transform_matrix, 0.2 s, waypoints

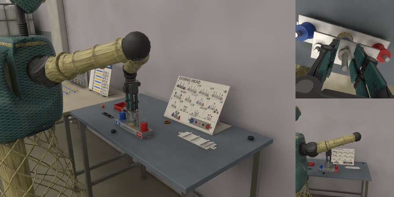R 507 -308 154, -1 -1 -100, -7 -100 1, 32. Base. Camera -377 -1515 668, 61 73 -30, 76 -65 -4
matrix: 0.998 -0.066 -0.010 0.507 -0.066 -0.998 -0.007 -0.308 -0.009 0.008 -1.000 0.154; gripper: 0.032
base: 0.000 0.000 0.000

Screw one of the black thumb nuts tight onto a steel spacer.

matrix: 0.998 -0.066 -0.010 0.506 -0.066 -0.998 -0.007 -0.308 -0.009 0.008 -1.000 0.156
